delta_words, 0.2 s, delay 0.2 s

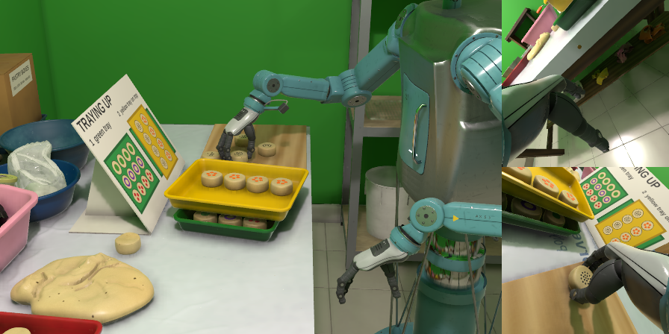R -42 636 1582, 0 100 0, -88 0 -48, 47, tips 16 16 124, 21 77 125, 4 78 125. L 243 753 1079, 0 100 0, 100 0 4, 96, tips 15 12 123, 21 -106 124, 4 -106 125. Base. Camera 1449, 0 39 92, 100 1 0

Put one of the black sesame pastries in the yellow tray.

R right 5 up 67 near 21 tipaway 0 close 18t500509499i500493499m501494500 L right 0 B500500500
